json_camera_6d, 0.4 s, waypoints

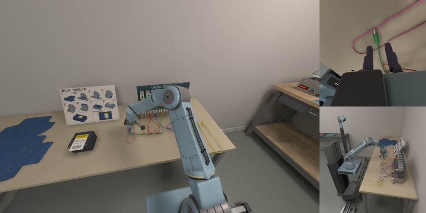R -218 172 780, -26 75 61, 12 -60 79, 26. Base. Camera 671, 0 -79 -61
{"arm": {"position": [-0.218, 0.172, 0.780], "rotation": [-0.959, -0.277, -0.066, 0.121, -0.605, 0.787], "gripper": 0.026}, "base": [0.000, 0.000, 0.000]}

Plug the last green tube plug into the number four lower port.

{"arm": {"position": [-0.223, 0.206, 0.809], "rotation": [-0.962, -0.255, -0.093, 0.084, -0.607, 0.790], "gripper": 0.026}, "base": [0.000, 0.000, 0.000]}
